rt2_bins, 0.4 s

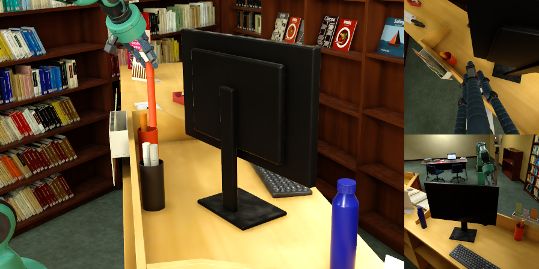R 638 -24 451, 66 10 -75, 50 -80 33, 29. Camera -573 -1125 723, 76 57 -30, 59 -80 -3

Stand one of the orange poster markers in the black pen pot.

0 100 100 114 129 128 104 217
